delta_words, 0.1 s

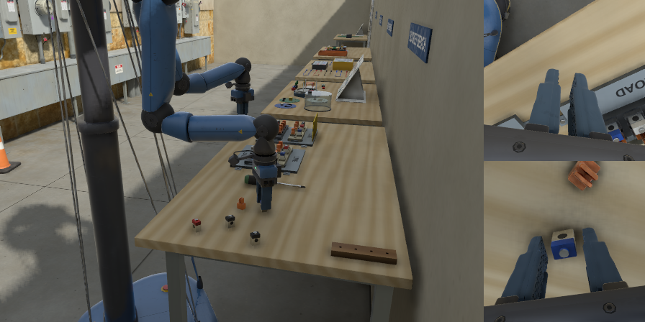R 66 536 1115, 0 100 0, -22 0 98, 38. L 5 467 1854, 0 100 1, 82 0 57, 14. Base. Camera 564, 0 34 94, 100 0 0

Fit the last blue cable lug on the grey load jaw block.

R left 1 close 38 L right 0 B500500500
